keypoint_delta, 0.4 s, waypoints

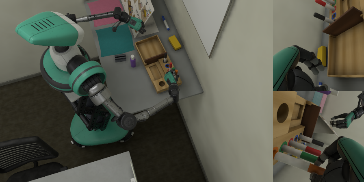R 187 1613 827, 56 42 72, -79 0 61, 5, tips 15 32 124, 16 60 126, 7 44 65, -9 40 58, -20 38 54. L -37 1610 1166, 35 89 28, -80 12 59, 27, tips 15 -26 124, 24 -68 126, 6 -67 125, -10 -40 66, -21 -39 60. Base. Camera 1761, -4 92 40, 100 4 0

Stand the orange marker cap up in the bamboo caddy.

R499510501497502501505502495t501511497i501491497m500500501r500500499l501500500 L499500500505499498497500503t500500500i500500500m500500500r500500500l500501499 B500500500
